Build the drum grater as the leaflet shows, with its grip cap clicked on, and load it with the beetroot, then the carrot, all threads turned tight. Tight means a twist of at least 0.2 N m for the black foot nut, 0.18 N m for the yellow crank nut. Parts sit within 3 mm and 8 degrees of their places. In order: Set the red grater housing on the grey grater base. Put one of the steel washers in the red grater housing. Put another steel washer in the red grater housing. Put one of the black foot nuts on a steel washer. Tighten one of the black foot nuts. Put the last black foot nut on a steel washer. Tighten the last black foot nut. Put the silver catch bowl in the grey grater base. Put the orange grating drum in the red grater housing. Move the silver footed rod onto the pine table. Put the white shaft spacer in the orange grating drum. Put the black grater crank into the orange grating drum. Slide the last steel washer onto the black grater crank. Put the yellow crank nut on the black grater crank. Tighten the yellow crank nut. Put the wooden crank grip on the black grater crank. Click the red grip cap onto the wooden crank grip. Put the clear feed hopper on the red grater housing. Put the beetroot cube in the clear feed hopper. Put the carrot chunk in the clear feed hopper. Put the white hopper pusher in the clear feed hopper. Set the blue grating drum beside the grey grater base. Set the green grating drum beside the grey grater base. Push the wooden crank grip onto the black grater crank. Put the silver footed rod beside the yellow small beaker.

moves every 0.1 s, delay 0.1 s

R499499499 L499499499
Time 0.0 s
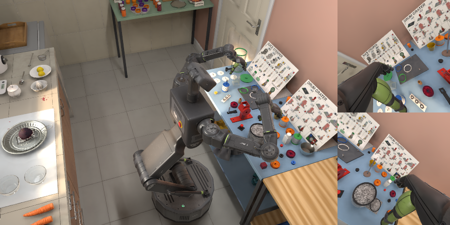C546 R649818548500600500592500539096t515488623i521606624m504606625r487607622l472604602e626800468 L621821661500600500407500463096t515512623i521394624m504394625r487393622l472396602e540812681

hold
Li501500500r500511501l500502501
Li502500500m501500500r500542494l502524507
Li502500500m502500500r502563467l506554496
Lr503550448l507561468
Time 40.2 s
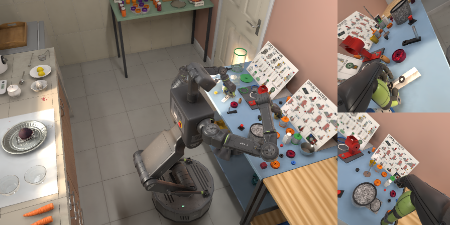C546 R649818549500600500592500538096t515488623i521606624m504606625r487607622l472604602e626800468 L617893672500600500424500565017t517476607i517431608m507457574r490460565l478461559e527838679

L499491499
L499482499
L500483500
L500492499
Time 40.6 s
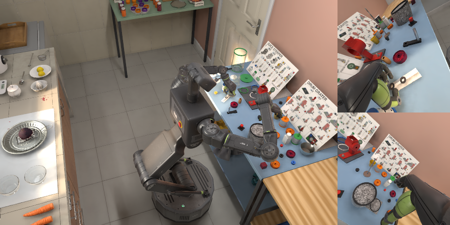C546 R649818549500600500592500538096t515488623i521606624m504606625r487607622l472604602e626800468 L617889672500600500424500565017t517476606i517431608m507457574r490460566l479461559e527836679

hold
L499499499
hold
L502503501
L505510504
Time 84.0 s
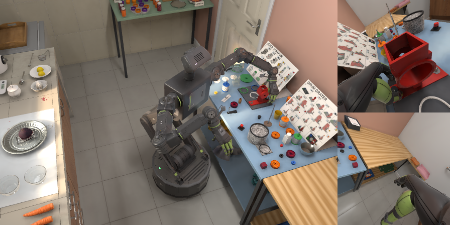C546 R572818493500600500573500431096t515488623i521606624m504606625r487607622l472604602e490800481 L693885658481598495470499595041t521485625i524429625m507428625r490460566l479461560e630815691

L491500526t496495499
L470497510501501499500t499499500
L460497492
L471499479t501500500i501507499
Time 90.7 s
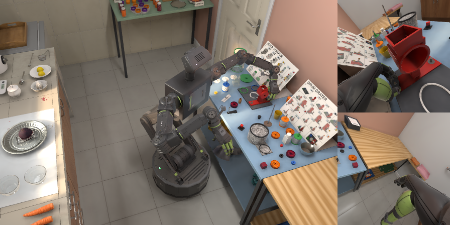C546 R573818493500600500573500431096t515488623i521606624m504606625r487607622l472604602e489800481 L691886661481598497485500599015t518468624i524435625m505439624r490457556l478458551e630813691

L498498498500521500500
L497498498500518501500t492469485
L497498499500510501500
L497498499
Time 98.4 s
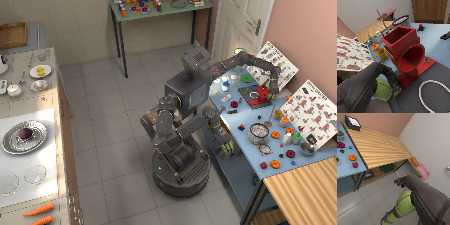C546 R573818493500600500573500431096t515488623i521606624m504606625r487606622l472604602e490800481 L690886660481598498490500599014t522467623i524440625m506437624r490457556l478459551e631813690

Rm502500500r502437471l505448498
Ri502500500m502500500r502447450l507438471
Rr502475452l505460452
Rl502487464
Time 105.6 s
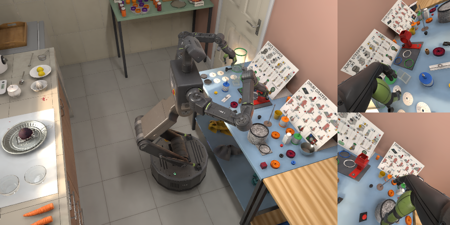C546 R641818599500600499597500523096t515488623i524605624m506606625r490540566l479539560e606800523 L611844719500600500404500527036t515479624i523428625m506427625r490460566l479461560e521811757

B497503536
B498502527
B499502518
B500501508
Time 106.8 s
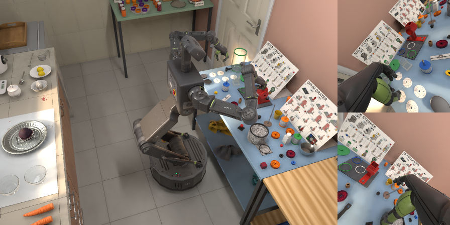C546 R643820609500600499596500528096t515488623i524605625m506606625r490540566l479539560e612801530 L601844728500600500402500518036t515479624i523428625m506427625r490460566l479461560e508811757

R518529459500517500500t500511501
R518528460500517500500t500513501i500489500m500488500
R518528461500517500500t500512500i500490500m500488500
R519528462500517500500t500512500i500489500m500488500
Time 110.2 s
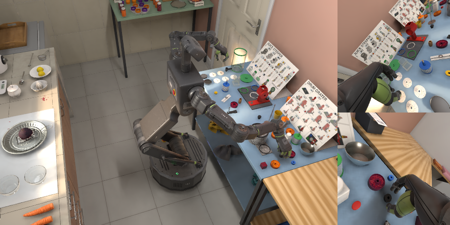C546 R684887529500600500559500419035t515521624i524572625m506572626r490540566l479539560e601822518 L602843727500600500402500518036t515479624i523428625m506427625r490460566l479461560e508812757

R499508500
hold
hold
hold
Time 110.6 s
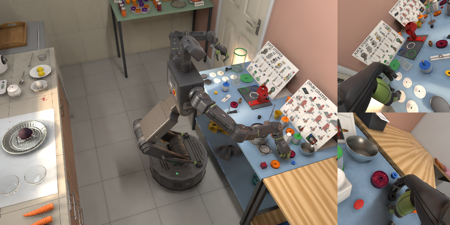C546 R685890529500600500559500419035t515521624i524572625m506572625r490540566l479539560e601823518 L601843728500600500402500518036t515479624i523428625m506427625r490460566l479461560e508812757

Rt500506500i500496500m500495500
R499500500
Ri500496500m500494500
Rt500506500i500496501m500494500
Rt500506500i500496501m500494500
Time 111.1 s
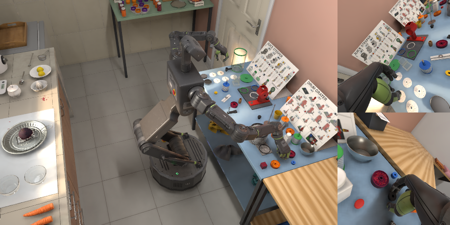C546 R684890530500600500559500419027t515525625i524567625m506566626r490540566l479539560e601823518 L601843728500600500402500518036t515479624i523428625m506427625r490460566l479461560e508812757

Ri500495500m500494500
Rt500502499i500493499m500499499
Ri500493499m500500499
Rt500507499i500498500m500497499
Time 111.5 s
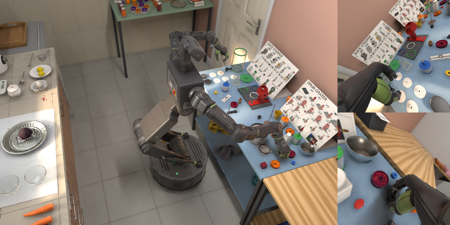C546 R685890530500600500559500419021t515526625i524562626m506562626r490540566l479539560e601823518 L601843728500600500402500518036t515479624i523428625m506427625r490460566l479461560e508812757

Rt501514497i499497498m500494498r500500498l500500498
Rt502520495i499494498m500492497r500500497l501500497
R499500499t502520494i498492497m500492497r500500497
Rr500500497l501501497
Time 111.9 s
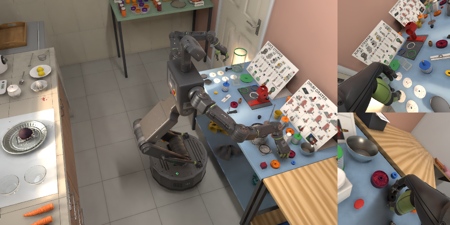C546 R684890530500600500559500419018t515528625i524562626m507561625r490540564l479539558e601823518 L601843728500600500402500518036t515479624i523428625m506427625r490460566l479461560e508812757

Rt501517495r500500497
Rr500500497l500500498
Rm499491496r500500497l500500498
hold
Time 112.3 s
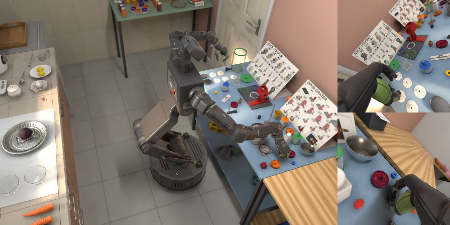C546 R685890529500600500559500419018t515529624i523562625m507561625r490540560l479540554e601823518 L601843728500600500402500518036t515479624i523428625m506427625r490460566l479461560e508812757

Rr500501497l500501498
hold
hold
R499484501m500492497r499501499l500501498
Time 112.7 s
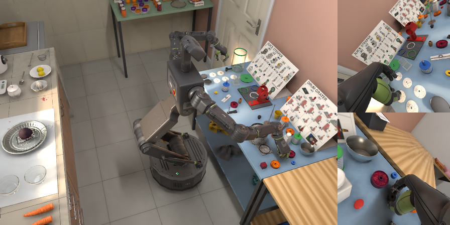C546 R684890529500600500559500419018t515529624i523562625m506561625r490541557l479541552e601823518 L601843728500600500402500518036t515479624i523428625m506427625r490460566l479461560e508812757

R499466502
R498453506
R496448511500501500500r500501499
R496446514
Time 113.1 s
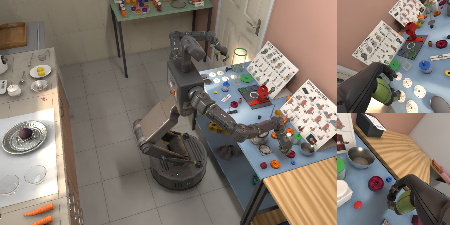C546 R684873532500600500558500419018t515529624i523562625m506561625r490542557l478542551e600818516 L602843727500600500402500518036t515479624i523428625m506427625r490460566l479461560e508812757

R497446515
R497446515
R496447516
R495449519500501500500
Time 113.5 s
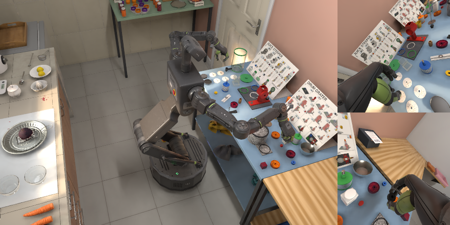C546 R683850538500600500558500419018t515529624i523562625m507561625r490542556l478542551e603812518 L602843727500600500402500518036t515479624i523428625m506427625r490460566l479461560e508812757

R494451525
R492458533
R491466541e515482519
R489477547500501500500e515477521
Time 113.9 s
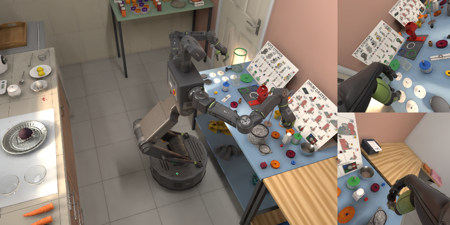C546 R679832552500600500557500418018t515529624i523562625m507561625r490542556l478542551e608806525 L602844727500600500402500518036t515479624i523428625m506427625r490460566l479461560e508812757

R488485551e514478522
R488493553e513477524
R488498554e513475528
R488500553e512475531
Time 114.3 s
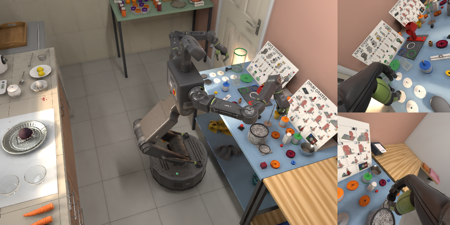C546 R674829575501600499557499418018t515529624i523562625m507561625r490542556l478542551e614795535 L601844728500600500402500518036t515479624i523428625m506427625r490460566l479461560e508812757

R488498553501501501500e511474535
R487498553e509473538
R487499553e507473541
R488499553e504473544
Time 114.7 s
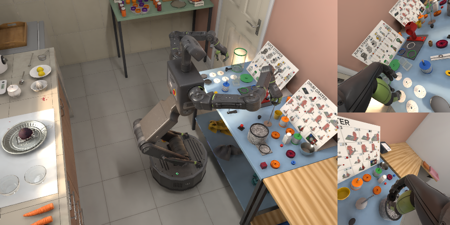C546 R669828598500600500556500417018t515529624i523562625m507561625r490542556l478542551e618784551 L602843728500600500402500518036t515479624i523428625m506427625r490460566l479461560e508811757

R488499553e500473548
R488501553e497476551
R488504552501501500500e497484551
R489512549t500517495m499491496r500501500e500498547
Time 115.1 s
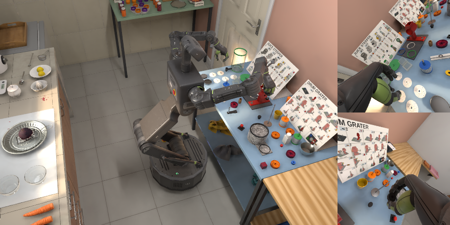C546 R664829621500600500555500417018t515529624i523562625m507561625r490542556l478542551e617774573 L601844728500600500402500518036t515479624i523428625m506427625r490460566l479461560e508812757

R490522545
R491532538500500500500
R492540532
R494546525
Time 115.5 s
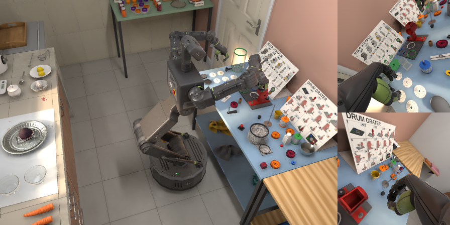C546 R660843639500600500555500416018t515529624i523562625m506561625r490543556l478542551e618781590 L601844728500600500402500518036t515479624i523428625m506427625r490460566l479461560e508811757

R495549519
R495551515501501500500
R496552513
R496551513
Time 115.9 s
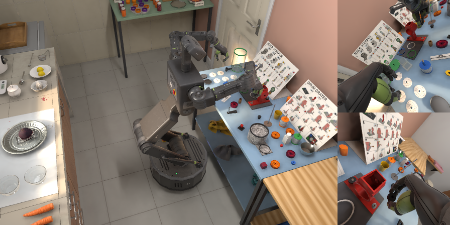C546 R658865647499600500554500416018t515529624i523562625m506561625r490543556l478542551e620794599 L601844728500600500402500518036t515479624i523428625m506427625r490460566l479461560e508811757

R496547513
R497529508
R499509502500500499500
hold
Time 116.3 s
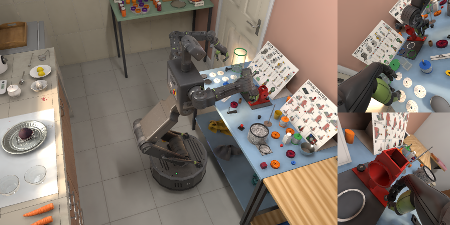C546 R657879651500600500554500416018t515529624i523562625m506561625r490543556l478542551e619803604 L601844728500600500402500518036t515479624i523428625m506427625r490460566l479461560e508811757

hold
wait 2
R500499498
hold
R499499498
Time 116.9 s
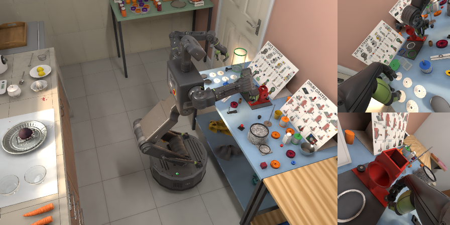C546 R657878651500600500554500416018t515529624i523562625m506561625r490543556l478542551e619803604 L601844728500600500402500518036t515479624i523428625m506427625r490460566l479461560e508811757

hold
hold
hold
R501501498e501507501
R502504498499500500500e501514502
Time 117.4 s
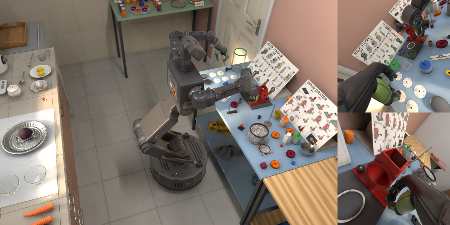C546 R657878651500600500554500416018t515529624i523562625m506561625r490543556l478542551e619804604 L601844728500600500402500518036t515479624i523428625m506427625r490460566l479461560e508812757

R501506498e500512501
R500504499e500508502
R500502499500500500500e500507501
Re500504502
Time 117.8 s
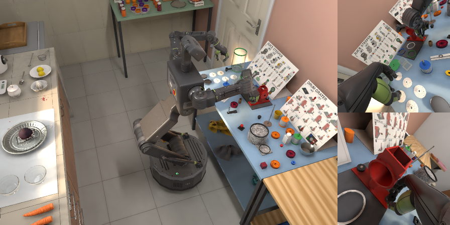C546 R658881650500600499554499416018t515529624i523562625m506561625r490543556l478542551e619808604 L601843728500600500402500518036t515479624i523428625m506427625r490460566l479461560e508811757

hold
R499498499
Rt501514496i500493498
R499502499
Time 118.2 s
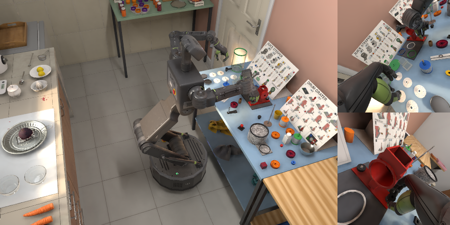C546 R658881650500600499554499416018t515529624i523562625m506561625r490543556l478542551e619808604 L601844728500600500402500518036t515479624i523428625m506427625r490460566l479461560e508811757

R499506499i499493498
R499506499t500512497i499494498m500493497
R500503499
Rt500513497
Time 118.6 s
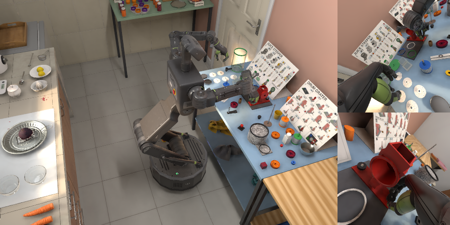C546 R658883650500600499554499416018t515528625i524562625m506561625r490543556l478542551e619810604 L601844728500600500402500518036t515479624i523428625m506427625r490460566l479461560e508811757

hold
Rt501515496m500492496
R499500499t500513497i499495499m500493497
Rt500510498i499496499m500494498
R499498500t500503499i500498499m500498499
R499497501t500499500i500501500m500501500
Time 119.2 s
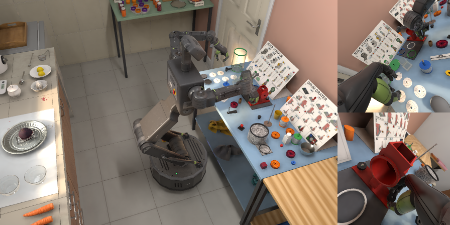C546 R658883650500600499554499416019t515528625i524562625m506561625r490543556l478542551e619809604 L601844728500600500402500518036t515479624i523428625m506427625r490460566l479461560e508811757

Rt500497500i500503500m500503500
R499497501501500499500t500495500i500505500m500504500e500503499
R498498499504500494500t500494500i500508500m500509500r500499502l500499504e504503490
R498499497507500489500t500497500i499506500m500509500r500498506l500499503
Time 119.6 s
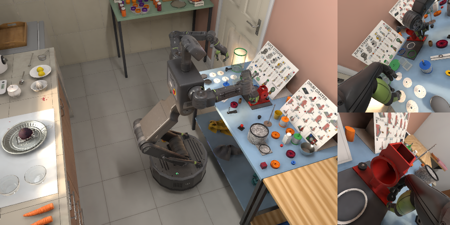C546 R658883651503600501554499416030t515523625i525568625m506567625r490543557l478541551e620810603 L601844728500600500402500518036t515479624i523428625m506427625r490460566l479461560e508811757

R497499497508499487500r500499504l501498505
R497499497509499487500m500501500l500500503
R497500497509500487500r500500502l500500503
R497500497508500488500i500499500m500498500l500500503
